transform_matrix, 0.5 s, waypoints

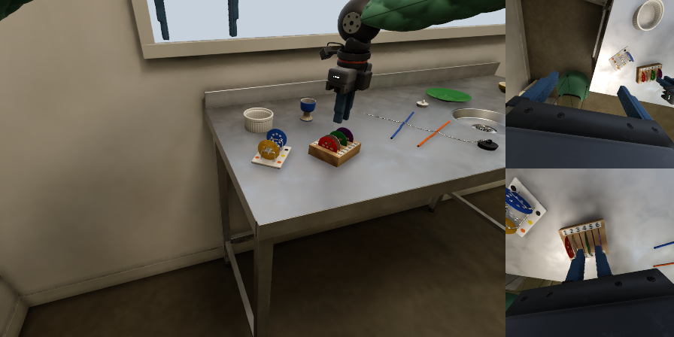R 679 -430 949, 0 0 -100, 43 -90 0, 20. L 692 -105 1151, 0 0 -100, 0 -100 0, 110. Camera 146 -31 1225, 79 -25 -57, -30 -95 0
right matrix: 0.902 0.432 -0.002 0.679 0.432 -0.902 -0.001 -0.430 -0.002 0.000 -1.000 0.949; gripper: 0.020
left matrix: 1.000 0.001 -0.002 0.692 0.001 -1.000 0.002 -0.105 -0.002 -0.002 -1.000 1.151; gripper: 0.110

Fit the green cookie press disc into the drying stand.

right matrix: 0.902 0.432 -0.002 0.673 0.432 -0.902 0.000 -0.428 -0.002 0.000 -1.000 0.903
left matrix: 1.000 0.001 -0.003 0.692 0.001 -1.000 0.002 -0.105 -0.003 -0.002 -1.000 1.151
